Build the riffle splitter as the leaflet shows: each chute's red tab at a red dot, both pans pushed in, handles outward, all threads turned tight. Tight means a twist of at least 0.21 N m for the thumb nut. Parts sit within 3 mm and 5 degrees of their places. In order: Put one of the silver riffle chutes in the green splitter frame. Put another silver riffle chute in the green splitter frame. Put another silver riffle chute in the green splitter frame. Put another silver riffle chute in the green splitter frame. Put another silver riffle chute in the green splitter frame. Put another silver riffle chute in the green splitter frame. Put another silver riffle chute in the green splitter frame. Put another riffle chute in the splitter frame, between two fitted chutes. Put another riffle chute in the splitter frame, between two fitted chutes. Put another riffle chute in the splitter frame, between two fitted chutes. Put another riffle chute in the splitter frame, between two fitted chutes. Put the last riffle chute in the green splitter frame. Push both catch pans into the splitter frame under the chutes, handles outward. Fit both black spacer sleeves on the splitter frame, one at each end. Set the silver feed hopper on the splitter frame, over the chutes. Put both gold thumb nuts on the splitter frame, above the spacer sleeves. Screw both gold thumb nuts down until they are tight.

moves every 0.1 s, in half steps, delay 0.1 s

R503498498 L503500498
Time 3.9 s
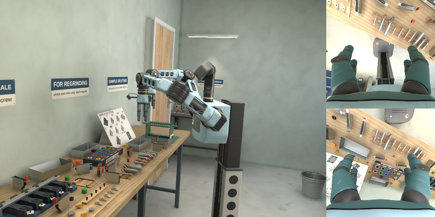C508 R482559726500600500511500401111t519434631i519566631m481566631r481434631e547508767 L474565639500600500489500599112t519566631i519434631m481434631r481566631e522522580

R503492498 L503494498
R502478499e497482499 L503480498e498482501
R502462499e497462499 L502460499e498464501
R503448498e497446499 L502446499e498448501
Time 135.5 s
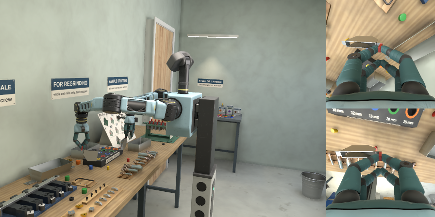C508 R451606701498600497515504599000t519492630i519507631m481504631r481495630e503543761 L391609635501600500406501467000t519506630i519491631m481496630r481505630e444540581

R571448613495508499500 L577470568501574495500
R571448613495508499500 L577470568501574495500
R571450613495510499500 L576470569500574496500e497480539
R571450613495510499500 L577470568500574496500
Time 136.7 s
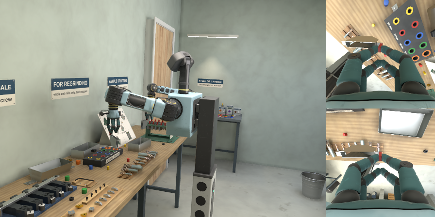C508 R481585750496599488528512595000t519492630i519507630m481504631r481495630e555544776 L430594671504600493445508583000t519506630i519491631m481496630r481505630e444532600

L576470567496572498500
L576470567497574499500
L578470566497574499500
L574472563497572499500
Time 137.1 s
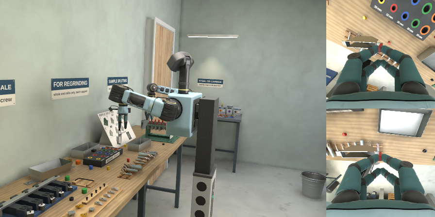C508 R481585750496599489528512595000t519492630i519507630m481504631r481495630e555544776 L444589685500599489491511599000t519506630i519491631m481496630r481505630e447530616

L564476553497560499500
L549480541500546500500
L529488522500528500500
L514494508
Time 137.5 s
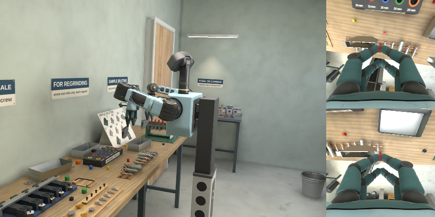C508 R481585750496599489528512595000t519492630i519507630m481504631r481495630e555544776 L454585694497599488523512597000t519506630i519491631m481496630r481505630e450529623

hold
Lt499479488i500538471
hold
hold
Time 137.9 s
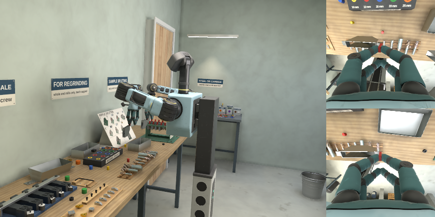C508 R481585750496599489528512595000t519492630i519507630m481504631r481495630e555544776 L455585695497599489529512595000t519506630i519491631m481496630r481505630e451529625

hold
hold
R501498495 L500498493
hold
hold
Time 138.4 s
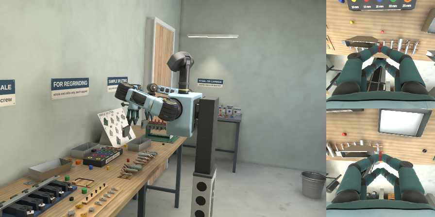C508 R481585750496599489528512595000t519492630i519507630m481504631r481495630e555544776 L455585695497599489529512595000t518506630i519491631m481496630r481505630e451529625

hold
hold
hold
B500498500
B500494500
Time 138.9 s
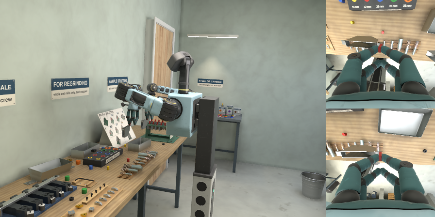C508 R481585750496599489528512595000t519492630i519507630m481504631r481495630e555544776 L455585695497599489529512595000t518506630i519491631m481496630r481505630e451529624

B499489500
R503500501 L503500501 B499484500
B499480500
B499475501
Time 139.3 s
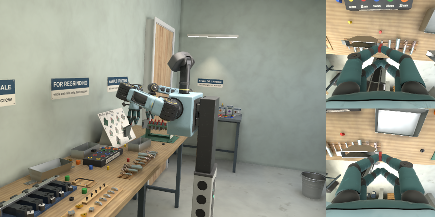C508 R483585756496599489528512595000t519492630i519507630m481504631r481495630e558544782 L457585701497599489529512595000t518506630i519491631m481496630r481505630e453529631

B498471501
R501498497 B498467501
B498463500
Rt500523487i500465474 B498459500
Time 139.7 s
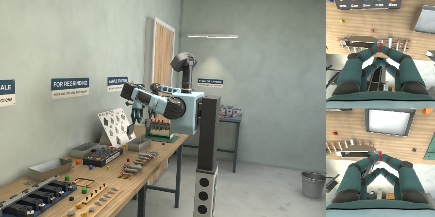C508 R488585768497599489528512595000t519492630i519507630m481504631r481495630e562544795 L462585713497599489528512595000t518506630i519491631m481496630r481505630e458529643

B498456500
Lt500479489i500538470 B498453501
B498450501
B497447501
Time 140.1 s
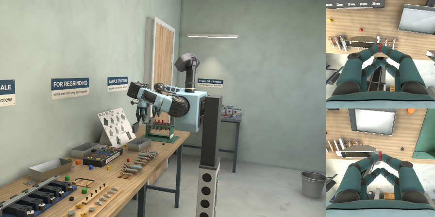C508 R494585787497599489528512595000t519491630i519507630m481504631r481495630e569544814 L469585732497599489528512595000t518506630i519491631m481496630r481505630e465529662

B497444501
B497442501
B497441501
B497439501
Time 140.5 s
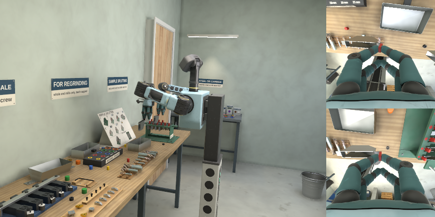C508 R503585811496599489528512595000t519491630i519507630m481504631r481495630e577544837 L478585755497599489528512595000t518506630i519491631m481496630r481505630e474529685

B497438501
B497437500
B497437500
B497437501
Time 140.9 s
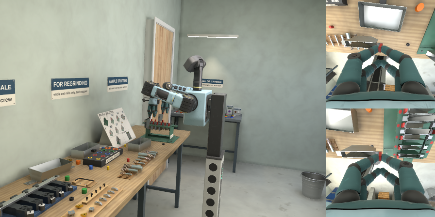C508 R512585836497599489528512595000t519491630i519507630m481504631r481495630e586544863 L487585781497599489528512595000t518506630i519491631m481496630r481505630e483529710

Li499539469 B497437501
B496437501
B497438501
B497440501
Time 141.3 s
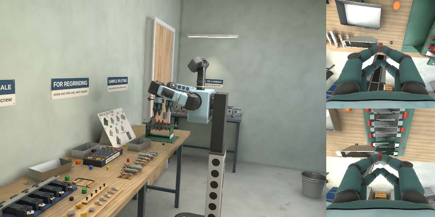C508 R521585861497599489527512595000t519491630i519507630m481504631r481495630e595544888 L496585806497599489527512595000t518507630i519491631m481496630r481505630e493529735

B497442501
B497444501
B497446501
B497448501
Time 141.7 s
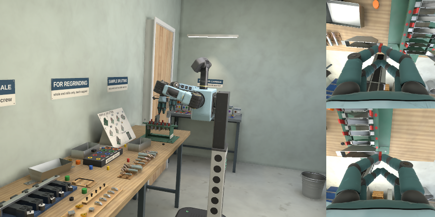C508 R528585881497599489527512596000t519491630i519507630m481504631r481495630e601544906 L503585826497599488527512595000t518507630i519491631m481496630r481505630e499529752

B498451501
B498454500
B498457500
B498461501
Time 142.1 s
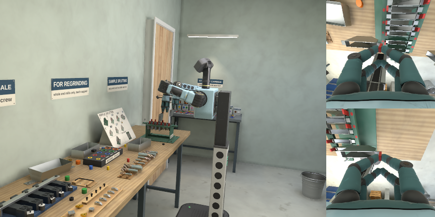C508 R535585901497599488527512596000t519491630i519507630m481504631r481495630e608544926 L510585845497599488527512595000t518507630i519491631m481496630r481505630e507529772

B498465501
B498469500
B499473500
B499477500
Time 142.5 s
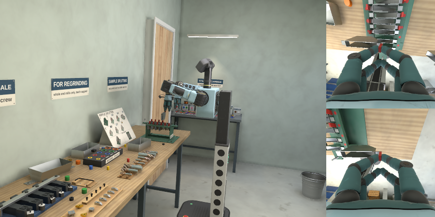C508 R540585916497599488527512596000t519491630i519507630m481504631r481495630e614544943 L516585860497599488527512596000t518507630i519491631m481496630r481505630e513529789

B499482500
B499487500
Li499539469 B500491500
Li499539469
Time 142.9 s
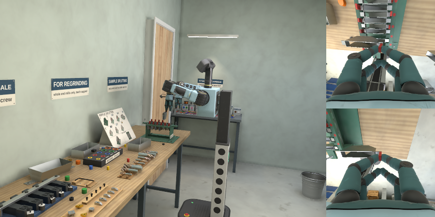C508 R542585922497599488527512596000t519491630i519507630m481504631r481495630e616544949 L518585866497599488527512596000t518507630i519491631m481496630r481505630e515529795

Li499539469
Lt501479489i499539469
Li499539469
Li499539469
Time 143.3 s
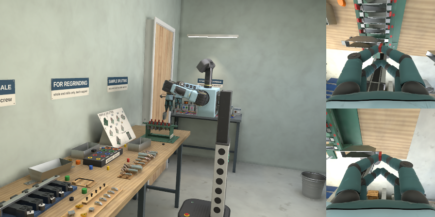C508 R542585921497599489527512596000t519491630i519507630m481504631r481495630e616544949 L517585866497599489527512596000t519507630i519491631m481496630r481505630e515529795

Li499538469
Li499538469
Lt499479488i499538469
Li499538469
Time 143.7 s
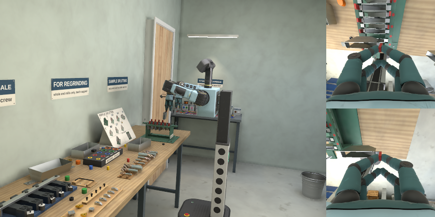C508 R542585922497599488527512596000t519491630i519507630m481504631r481495630e616544949 L518585866497599488527512596000t519507630i519491631m481496630r481505630e515529796

Li499538469
Li499538469
Li499538469
Li499539469
L502502499i499539469
L506518506497500502500i499539469
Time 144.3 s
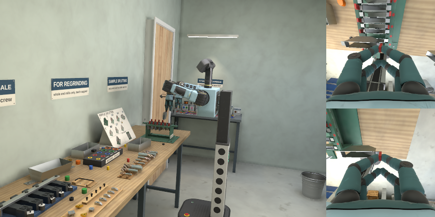C508 R542585922497599489527512596000t519491630i519507630m481504631r481495630e616544949 L518585866497599489527512596000t519507630i519491631m481496630r481505630e515529796

L510532513493502504500i499539469
L512538516491502505500i499539469
L511534515494502506500i499539469
L508526509i499539469
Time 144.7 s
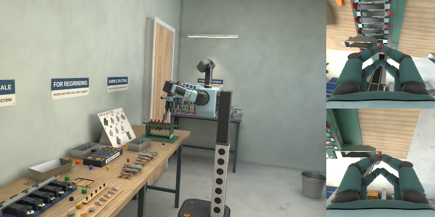C508 R542585922497599489527512596000t519491630i519507630m481504631r481495630e616544949 L519589868495599485527515595000t519507630i519491631m481496630r481505630e516530800

L505516504499500503500i499539469
Li499539469
Li499539469
Li499539469
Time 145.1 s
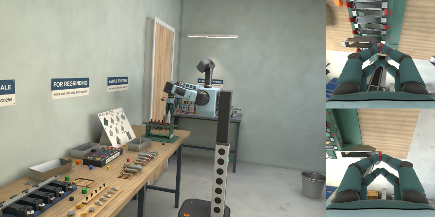C508 R542585922497599489527512596000t519491630i519507630m481504631r481495630e616544949 L519593870494598484527517595000t519507630i519491631m481496630r481505630e517532802

Li499539468
Li499539468
Li499539468
L502500499502502499500i499539468
L503502501503504498500i499539468
L503504501503504498500t500479489i499539468
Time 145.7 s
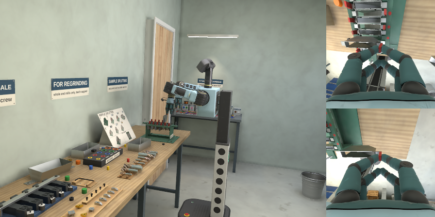C508 R542585922497599489527512596000t519491630i519507630m481504631r481495630e616544949 L519593870494599485528516594000t519507630i519491631m481496630r481505630e517532802

Li499539468
L503508498i499539468
L502518496i499539468
L502528496i499539468
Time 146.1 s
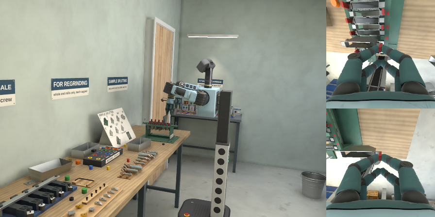C508 R542585922497599489527512596000t519491630i519507630m481504631r481495630e616544949 L520595871494599486529515594000t519507630i519491631m481496630r481505630e517533802

L501538495i499539468
L501544495i499539468
L499548491i499539468
L500550493i499539468
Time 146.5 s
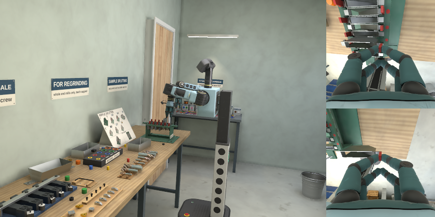C508 R542585922497599489527512596000t519491630i519507630m481504631r481495630e616544949 L519601870494599486529515594000t519507630i519491631m481496630r481505630e517535802

L500552493i499539468
L501546495i499539468
L502536496i499539468
L502522496i499539468
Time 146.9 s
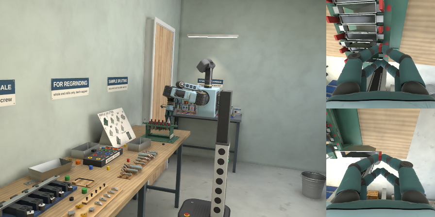C508 R542585922497599489527512596000t519491630i519507630m481504631r481495630e616544949 L519610870494599486529515594000t519507630i519491631m481496630r481505630e516540802

Li499539468
Li499539468
Li499539468
Li499539468
Li499539468
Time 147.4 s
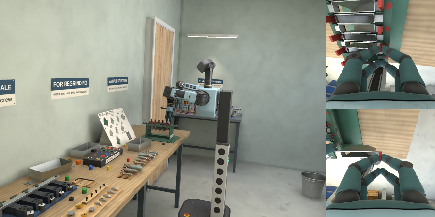C508 R542585922497599489527512596000t519491630i519507630m481504631r481495630e616544949 L519612870494599486529515594000t519507630i519491631m481496630r481505630e516541802

Lt500486493i499528482m500522486r500477486
L501496497t500497499i500507497m500506498r500494498
L501488497t500502500i500499500m500498500r500502500
L501468497t500504500i500497500m500497500r500503500
R501492495 L497448490502498499500t500506500i500494500m500493500r500506500
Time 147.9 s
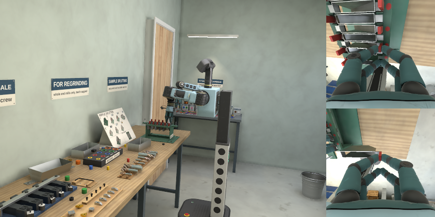C508 R542585922497599489527512596000t519491630i519507630m481504631r481495630e616544949 L519611870494599486529515594002t519508631i519490632m481494631r481507631e516541802

R500476488 L483432471503490498500t500511500i500490499m500489500r500510500
R495466473 L465436444508478498500t500508500i500493499
R487474438503500501500 L444462417510468497500m500493500r500507500
R476490405504500500500 L431492399512460497500i500499500
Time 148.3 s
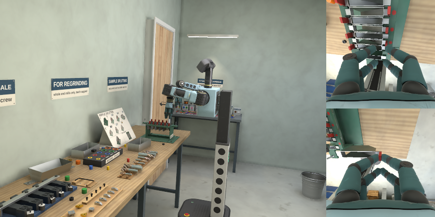C508 R542582920496599489527512596000t519491630i519507630m481504631r481495630e615544949 L517602866496599488525513596020t519518631i519482631m481485631r481515630e514536797

R471506383506500499500 L424514391512458497500
R469516377505502497500 L423522390513456499500
R471522376504502500500e394480481 L424524391513456499500
R471524376504502500500e390478474 L427524392514456501500
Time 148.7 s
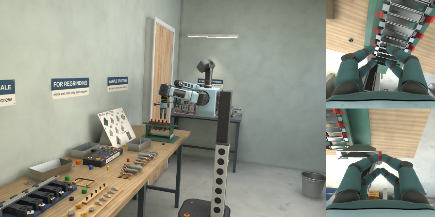C508 R537582903497600492527508596000t519491630i519507630m481504631r481495630e601541949 L504602849499600495501505600022t519519631i519481631m481482631r481519630e508536776

R471522376504500500500 L427524392513456502500
R471522376504500500500 L426524390513456502500
R471522376504500500500 L426524390512456505500
R474526385 L426524390512458505500e527510403
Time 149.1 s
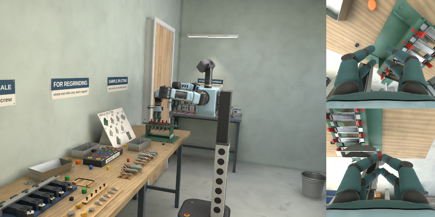C508 R532586882498600496528505596000t519491630i519507630m481504631r481495630e582537943 L491606831499600503475496597023t519519631i519481631m481481631r481519631e508539755

R483528420 L426524390513458506500
R493528456500502500500 L431520399511460507500
R500522484 L443518415509464507500
R501516497 L459512438506474506500
